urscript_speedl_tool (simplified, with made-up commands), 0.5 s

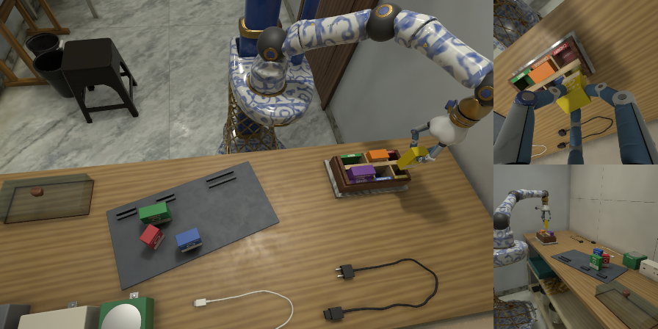R 568 630 428, -1 100 0, 61 1 -80, 35, tips 0 -25 147, 22 12 146, -23 13 146. Base. Camera 1610, 5 87 50, 100 -6 0

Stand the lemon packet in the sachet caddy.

speedl(in_tool([0.004, 0.002, 0.025, 0.00, 0.01, 0.02]), a=5)
rq_move(219)
set_thumb([0.000, 0.000, 0.000])
set_index([0.000, 0.000, 0.000])
set_middle([0.000, 0.000, 0.000])
set_base([0.000, 0.000, 0.000])
